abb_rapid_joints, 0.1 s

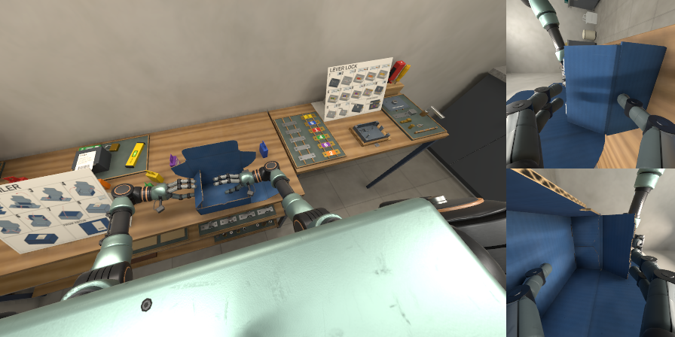R joints 13 -4 55 76 -82 -111, 459 33 78, 3 98 -21, 0 21 98, 115, tips 0 -66 145, 12 66 147, -12 66 147. L joints 13 17 62 88 -95 -105, 460 157 115, -2 -96 -29, 0 29 -96, 81, tips 0 49 146, 12 -49 148, -12 -49 147. Torso joints 825. Base. Camera 113 -15 771, 50 -14 -86, -26 -97 0
T_ROB_R: MoveAbsJ [13.1,-4.4,55.3,75.7,-81.7,-110.6], vmax, fine, tool0;
T_ROB_R: g_MoveTo 115.1;
T_ROB_R: Set_thumb [0.0,-66.4,145.0];
T_ROB_R: Set_index [11.5,65.8,146.8];
T_ROB_R: Set_middle [-11.5,65.7,146.7];
T_ROB_L: MoveAbsJ [13.3,16.7,62.3,88.3,-94.8,-105.0], vmax, fine, tool0;
T_ROB_L: g_MoveTo 80.8;
T_ROB_L: Set_thumb [0.0,48.9,146.0];
T_ROB_L: Set_index [11.5,-49.3,147.6];
T_ROB_L: Set_middle [-11.5,-48.8,147.5];
Set_torso [824.8];
Set_base [0.0,0.0,0.0];

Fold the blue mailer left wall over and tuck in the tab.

T_ROB_R: MoveAbsJ [15.0,-3.9,49.2,78.4,-82.2,-114.8], vmax, fine, tool0;
T_ROB_R: g_MoveTo 126.1;
T_ROB_R: Set_thumb [0.0,-85.5,138.0];
T_ROB_R: Set_index [11.5,65.8,146.9];
T_ROB_R: Set_middle [-11.5,65.7,146.8];
T_ROB_L: MoveAbsJ [13.7,16.1,61.4,87.4,-94.5,-105.6], vmax, fine, tool0;
T_ROB_L: g_MoveTo 62.6;
T_ROB_L: Set_thumb [0.0,36.4,145.5];
T_ROB_L: Set_index [11.5,-41.7,147.1];
T_ROB_L: Set_middle [-11.5,-41.3,147.0];
Set_torso [823.9];
Set_base [0.0,-0.1,0.0];
